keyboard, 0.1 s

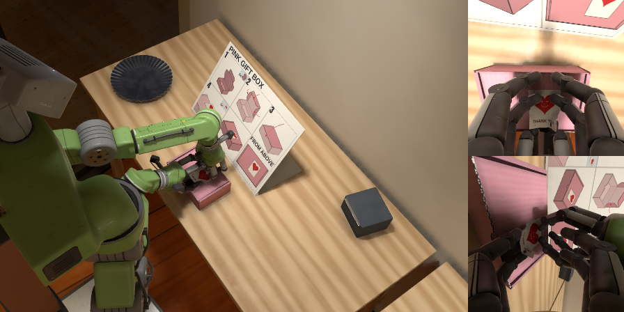R -37 1446 906, 67 53 52, 42 -85 32, 53, tips 18 -41 146, 18 29 146, -18 29 146, -18 -37 146. L 9 1472 938, 8 99 6, 60 0 -80, 13, tips 19 14 147, 18 -14 147, -18 -14 147, -18 14 147. Base. Camera 1547, 4 83 56, 100 -5 0

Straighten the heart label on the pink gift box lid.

R> a1 s1 x31 thumb 0 14 -3 index 0 -18 -7 middle 0 -17 -7 ring 0 18 -5 L> x1
